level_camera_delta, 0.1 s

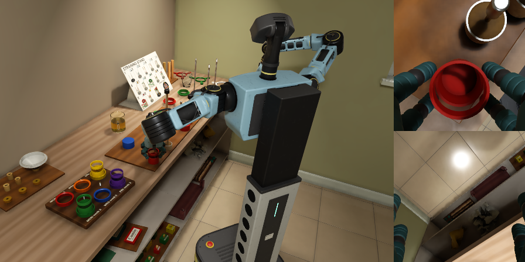R 401 643 1583, 0 100 0, -90 0 -43, 112, tips 19 -66 131, 19 66 131, -19 66 131, -19 -66 131. L -159 865 1210, -6 95 32, 98 0 18, 43, tips 19 30 131, 19 -30 131, -19 -30 131, -19 30 131. Base. Camera 927, 3 51 86, 100 -6 0

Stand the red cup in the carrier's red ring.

R500500500500500500500 L500497500500500500482t500496500i500504500m500505500r500495500 B500500500
